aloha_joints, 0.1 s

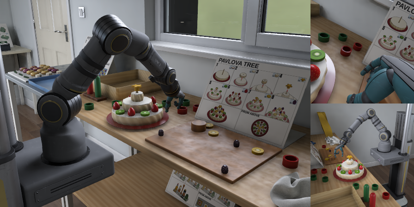R joints 51 34 52 110 -23 11 20, 552 21 86, 3 36 -93, 100 -9 -1, 32, tips 12 9 104, 13 70 105, 6 36 62. Torso joints 469. Base. Camera -300 -832 515, 63 71 -32, 75 -67 -1
[0.897, 0.599, 0.909, 1.922, -0.405, 0.195, 0.348, 0.40, 0.012, 0.009, 0.104, 0.013, 0.070, 0.105, 0.006, 0.036, 0.062, 0.469, 0.000, 0.000, 0.000]

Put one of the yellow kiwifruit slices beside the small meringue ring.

[0.617, 0.465, 0.545, 1.907, -0.435, 0.172, 0.554, 0.40, 0.012, 0.008, 0.104, 0.013, 0.070, 0.105, 0.006, 0.037, 0.061, 0.469, 0.000, 0.000, 0.000]
